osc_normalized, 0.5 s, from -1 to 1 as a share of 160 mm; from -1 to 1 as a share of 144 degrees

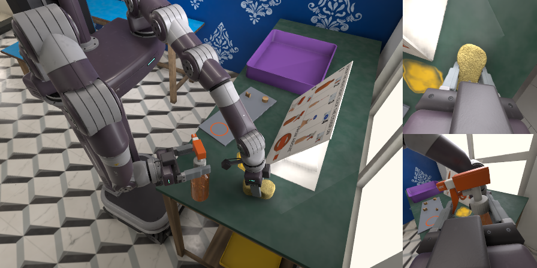R 445 -120 194, 70 72 -1, 72 -70 4, 76. L 613 -27 25, 25 5 -97, 20 -98 0, 47. Base. Camera 656 -504 814, -31 57 -76, 88 48 0

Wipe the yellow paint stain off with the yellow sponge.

[0.000, 0.000, 0.000, 0.000, 0.000, 0.000, -0.56, 0.000, 0.001, 0.013, 0.000, 0.000, -0.004, 0.36, 0.000, 0.000, 0.000]
